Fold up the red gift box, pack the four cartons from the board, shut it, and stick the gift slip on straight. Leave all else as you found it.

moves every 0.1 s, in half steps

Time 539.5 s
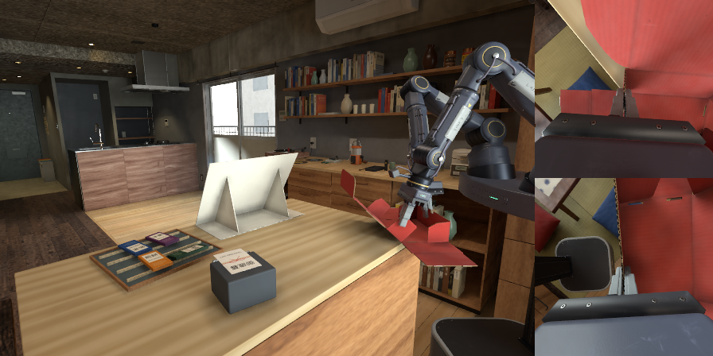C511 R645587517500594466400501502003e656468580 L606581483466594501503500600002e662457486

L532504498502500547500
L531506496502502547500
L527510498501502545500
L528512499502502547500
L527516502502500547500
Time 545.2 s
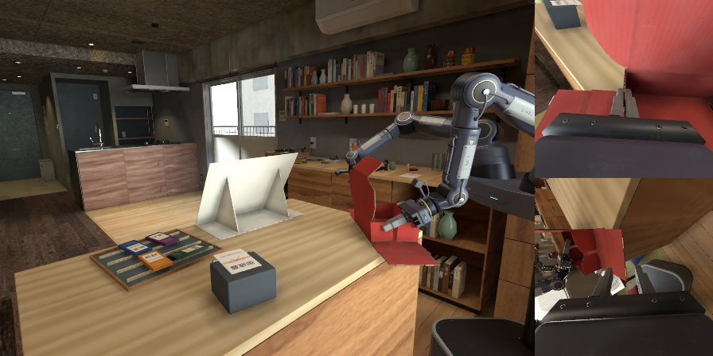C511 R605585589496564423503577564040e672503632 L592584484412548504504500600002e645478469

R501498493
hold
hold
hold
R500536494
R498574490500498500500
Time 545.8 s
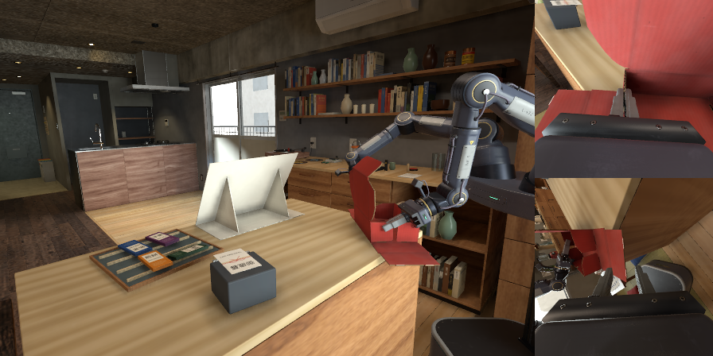C511 R605588588496564423503577564040e671505632 L592584484412548504504500600002e645478469

R498592486 L500508500
R499582481500498500500
R499554461
R498516447
R499462455
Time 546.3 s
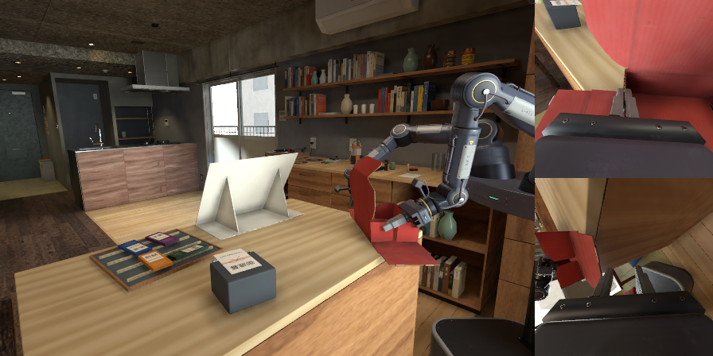C511 R604605580498564423502577564040e666517628 L592584484412548504504500600002e645478469

R500418474
R500398468
R500402446
R499416427
R498432416e492454481
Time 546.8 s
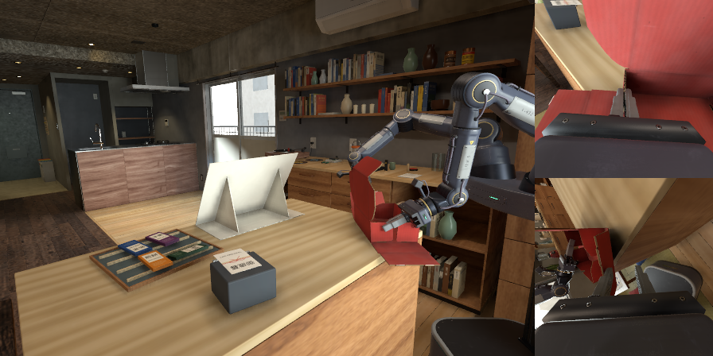C511 R604583569498564423502577564039e667498627 L592584484412548504504500600002e645478469

R497452408
R499468408
R499484412
R499496423
R501502439
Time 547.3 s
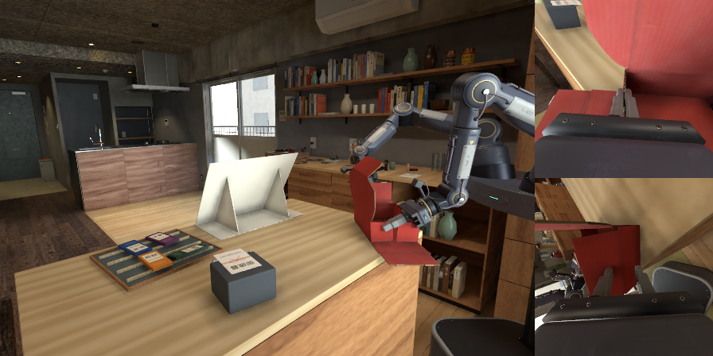C511 R603575548498564423502577564040e662493620 L592584484412548504504500600002e645478469

R501504450
R499504461
R501508465503500503500
R500512474518500508500
R501516482533502512500
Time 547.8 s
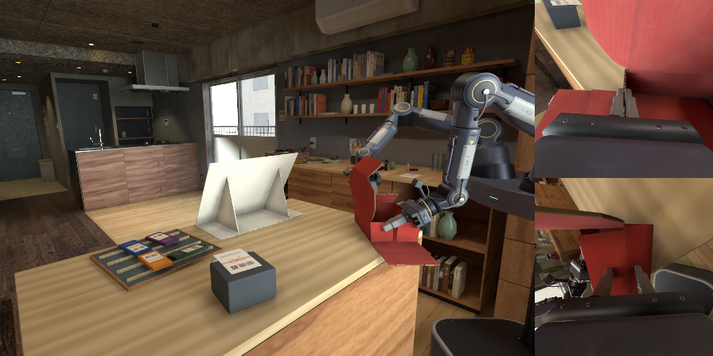C511 R603577537496568427501573568039e659491614 L592584484412548504504500600002e645478468

R499514487541504516500
R498516490545504516500
R495518493545504516500
R494520496545506514500
R492524497546508512500
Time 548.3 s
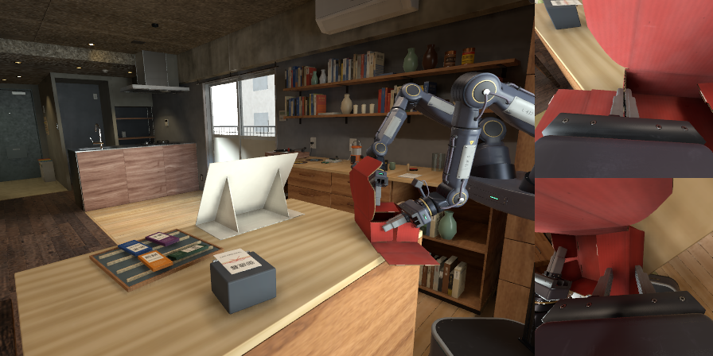C511 R602582535483589458496542591040e656472591 L592584484412548504504500600002e645478469

R490526496547508509500
R490532497547508509500
R491540499543508506500
R494546500535508505500
R498546501523506504500
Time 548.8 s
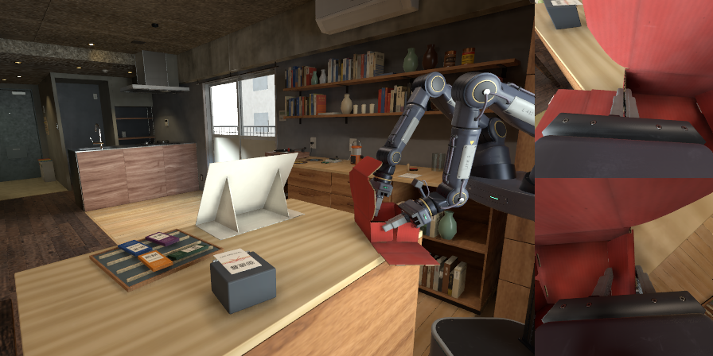C511 R600590534474597496502505600040e656468551 L592584483412548504504500600002e645478469

R501534502
R501516502
hold
R503500501
R503498501500500500492
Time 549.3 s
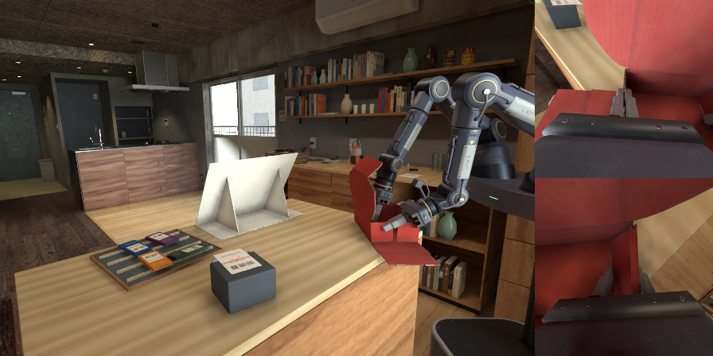C511 R600594534474597500503500600040e656471546 L592584483412548504504500600002e645478469

hold
R502500504
R502500504500498500492
R502500504
R502500506500500500492
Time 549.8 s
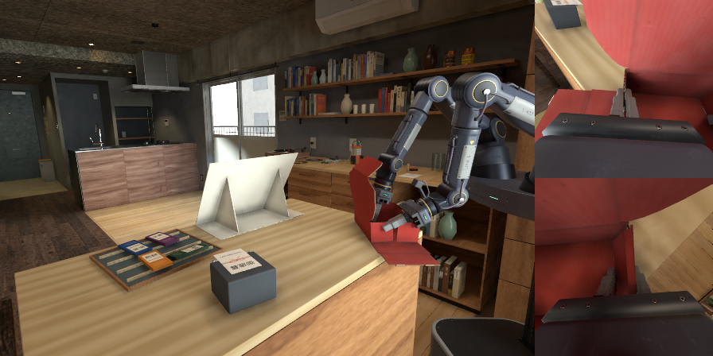C511 R600594535474596500503501600031e655471547 L592584483412548504504500600002e645478469

R504500509502500499500
R503500512
R503500512504500498492
R501500513
R502502510504498500492
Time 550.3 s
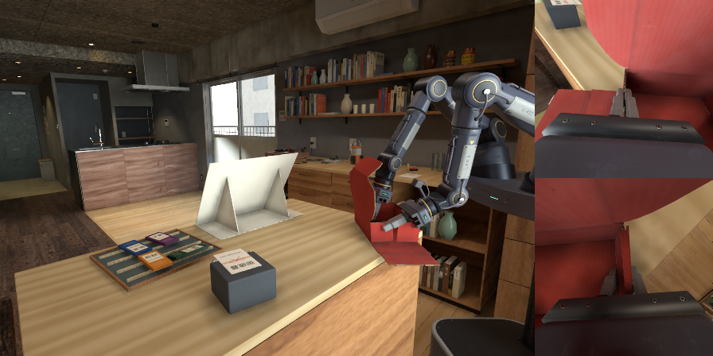C511 R600594536475597499503502600023e655471549 L592584483412548504504500600002e645478469

R502502510
R503502507503500501492
hold
R502504504502498499493
hold
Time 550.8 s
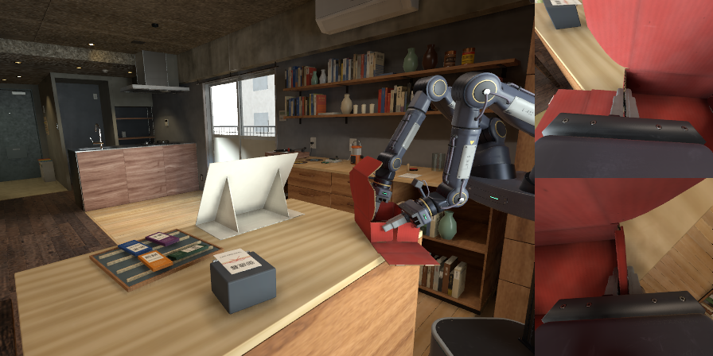C511 R600594538474597500503501600010e655470549 L592584483413548504504500600002e645478469

R502502499503500501496
hold
R502502499500500500496
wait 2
R499502498500498504508
R499502498499498509500
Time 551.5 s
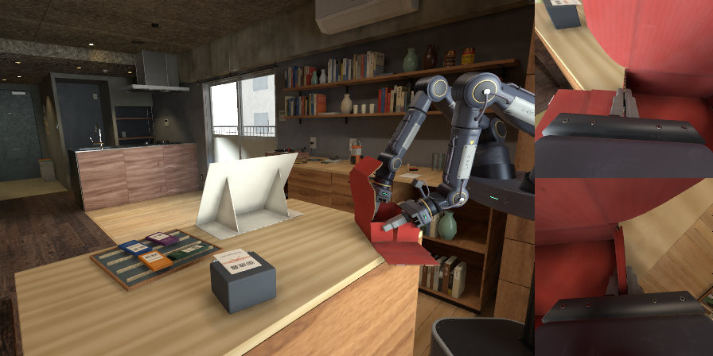C511 R600594538474597501503500600009e655470548 L592584483412548504504500600002e645478469

R495502498500500522500
R493502499500500532500
R495506498500498532508
R497510497501498530500
R499512498501498519500
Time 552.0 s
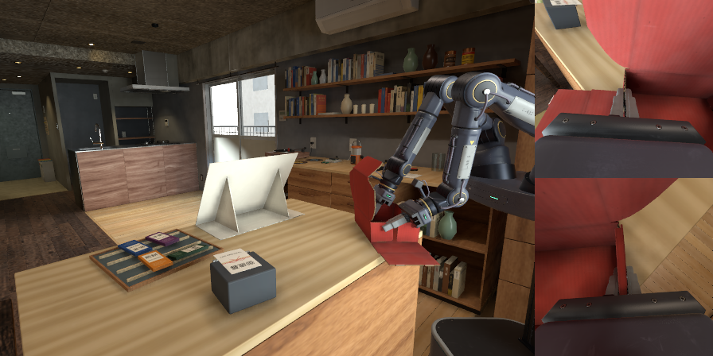C511 R598594538454589502504500600010e660472534 L592584483412548504505500600002e645478469

R501516497
R504518498
R504518498
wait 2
R504514498500498506492 L501508502500500500538
R504510498 L501500502
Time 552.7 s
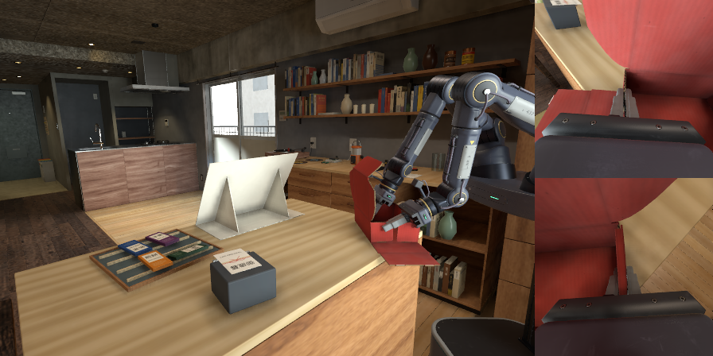C511 R598594538453588502503500600010e660472533 L592584483412548504505500600002e645478469

R504504498 L504462498502502499500
R504500498 L508422493505504496500
R504498498 L512426467518508480500
L517456441528514463500
L517480435528516463500
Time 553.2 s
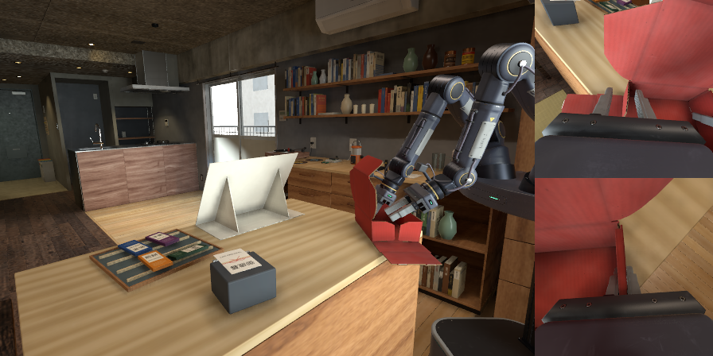C511 R598594538451587501503500600009e661472532 L594571477421559515510487599040e657461452

L515488446522514469500
L513490458518514471500
L514492460517512474500
L511494463515510479500
L508496467512508482500
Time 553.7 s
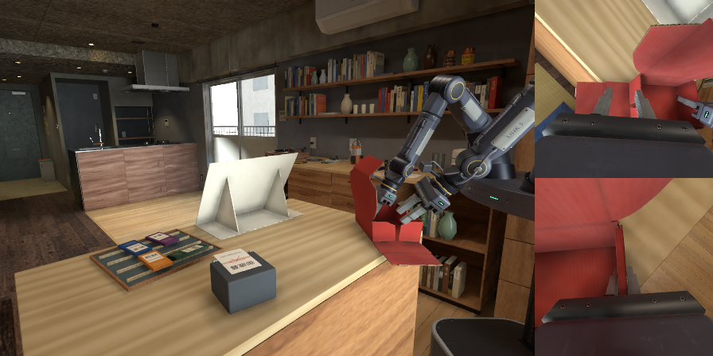C511 R598594538451587501502500600009e661472532 L598568466440572535515467593040e673464419

L506494467510506483500
L506492467512506482500
L507494469514508481500
L508508451521514472500
L512524433529518460500
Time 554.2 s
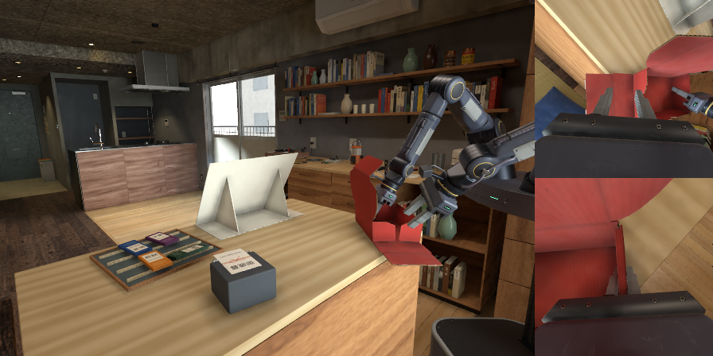C511 R598594538451587501502500600009e661472532 L599568457455577546515456588040e686487395

L510544423534520456500
L505558427533520459500
L503560438528518463500
L502554447523514467500
L502544456518512471500
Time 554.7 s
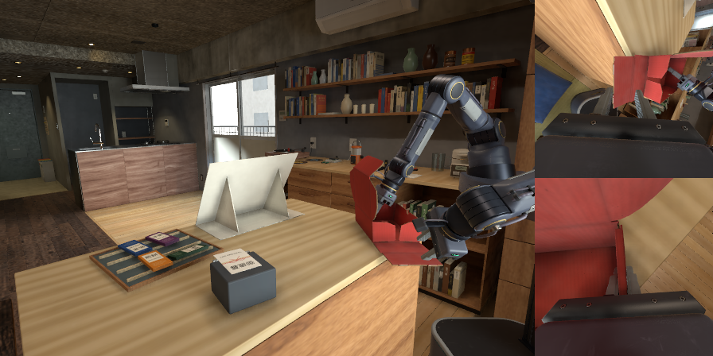C511 R598594538451587501502500600009e661472532 L600582435494568574505427568040e678515395

L504526477510508483500
hold
hold
hold
hold
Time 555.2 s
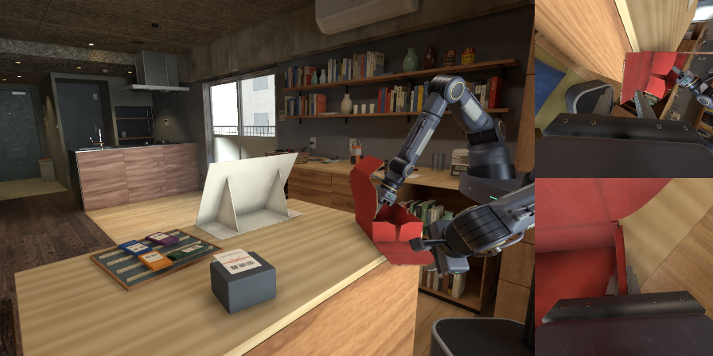C511 R598594538451587501502500600009e661472532 L601585432502564577502423564040e673521398

hold
L500498504
hold
hold
hold
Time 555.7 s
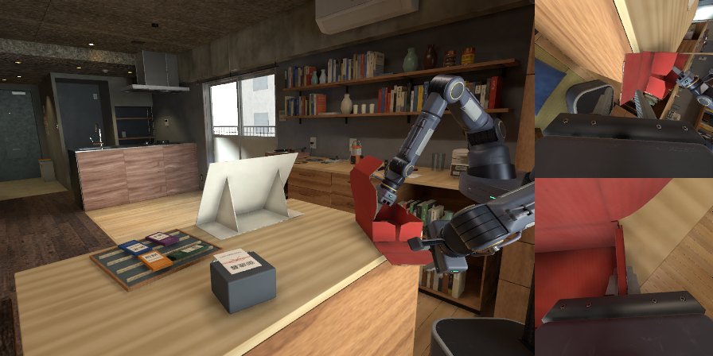C511 R598594538451587501502500600009e661472532 L600585433502564577502423564040e672521398

L504536505
L506576509
L507592512
L508582519
L507554538e494538511
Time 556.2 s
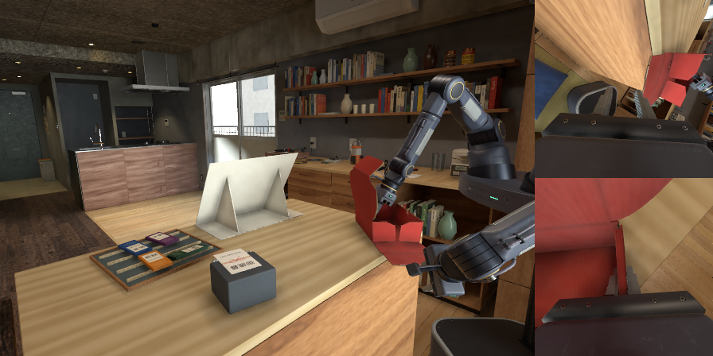C511 R598594538451587501502500600009e661472532 L601603435502564577502423564040e670531402

L504514552e500512500
L504462542e509474485
L502416527e513444478
L503400533e513434480
L504404552e509436485
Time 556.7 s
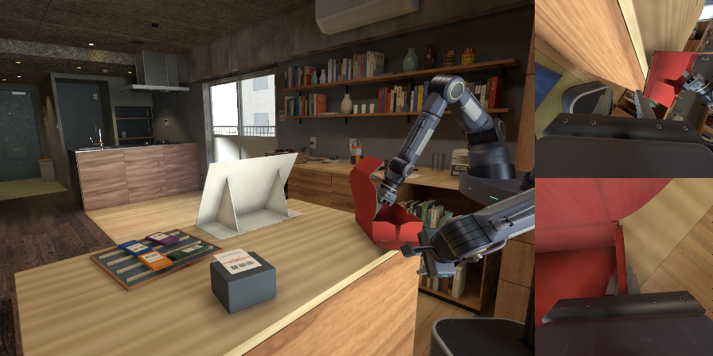C511 R598594538451587501503500600009e661472532 L602592445502564576502424564040e673523398

L505418571e498446494
L504432585e494456502
L505448593e485466510
L505466593e480476515
R502502499499500503500 L505486587e477492518
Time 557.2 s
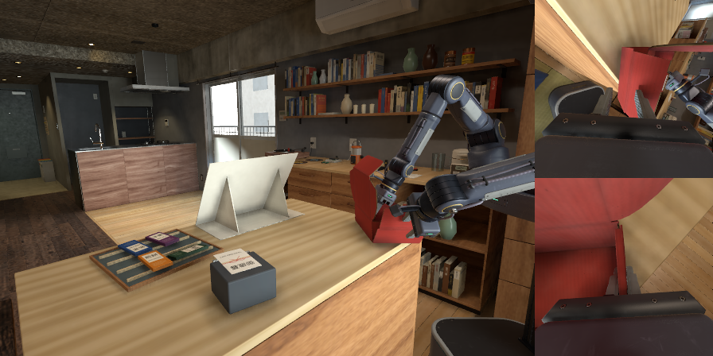C511 R598594538451587502503500600009e661472533 L602576466502564576502424564040e671511399

L504494580e475498519
L506502562e482508514
L504500548e482504514
L503506540
L504506535496500502500
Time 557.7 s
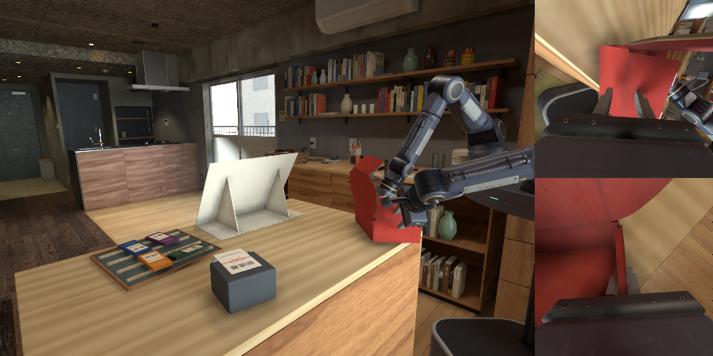C511 R598594538451587501503501600009e661472533 L603576481502564577502423564040e667511402

L502512527482500509500
L501516519467498515500
L501518513460496518500
L499518509458496519500
L499518507456496518500
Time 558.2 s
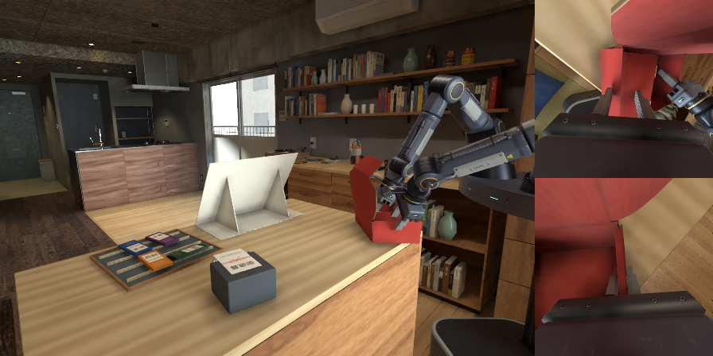C511 R598594538451587502503500600009e661472532 L602580485491582557508443582040e662496409

L496520506453494517500e466412581
L495526504454494514500e462422597
L493536505453492512500e458432619
L492544501453490511500
L490534502456490509500
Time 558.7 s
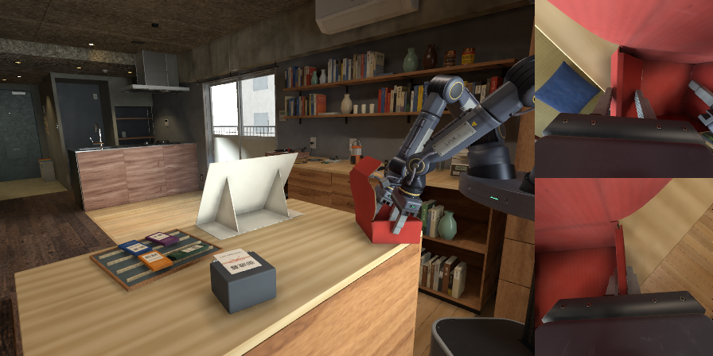C511 R599594538452588502503500600009e661472533 L600586487478596519507482598041e653476435

L494538500466492507500
L499544498476494505500
L502532499
R498500501
L500502500498500501500
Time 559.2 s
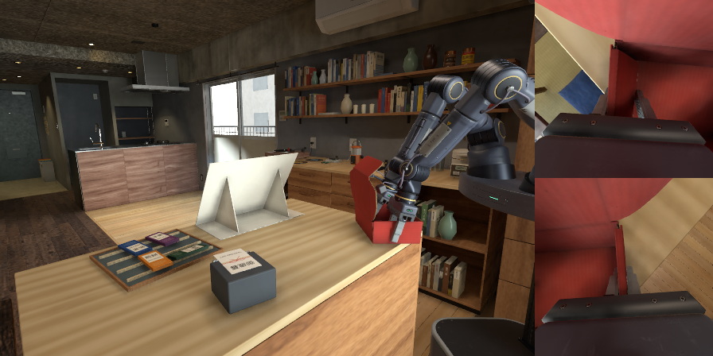C511 R599594538452588501503500600009e661472533 L600594486474597501503499600041e648474453

hold
hold
L501500497500500500492
hold
L501500493500500500492
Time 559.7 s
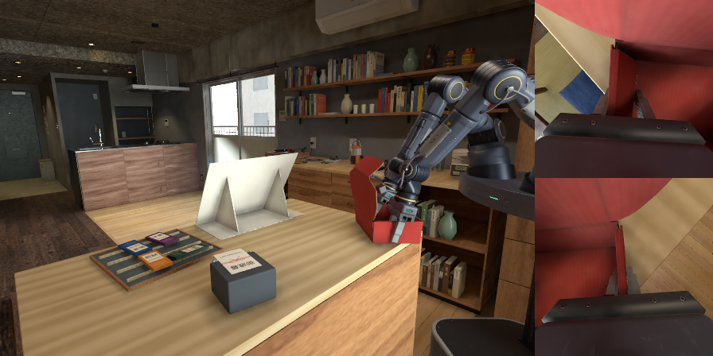C511 R599594538452587501503500600009e661472533 L600594486474597501503500600034e648475453

L501498497500500500492
L501498493
L502498495500500500492
L501500491
L501500493498500501492
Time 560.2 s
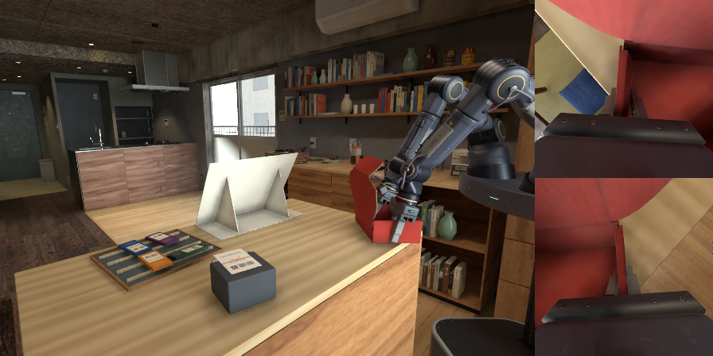C511 R598594538451587501503500600009e661472533 L600594484474597502503499600023e649474451

L501500491
L502500495498500501492
L500500496
L502500499500500500495
hold
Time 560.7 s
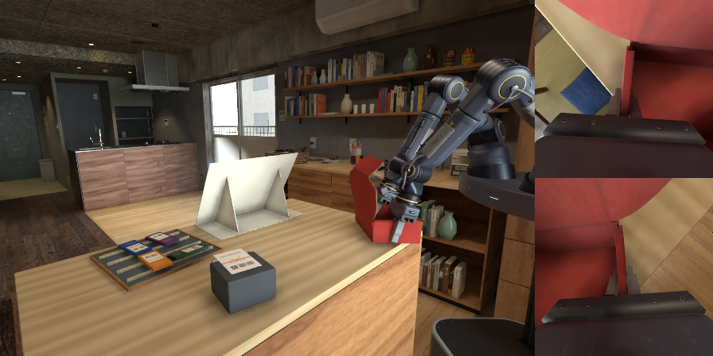C511 R598594538451587501503500600009e661472533 L600594483474597501503500600010e649474451

L501498502500500500496
hold
hold
L501498502500500504508
L499498503499500509500
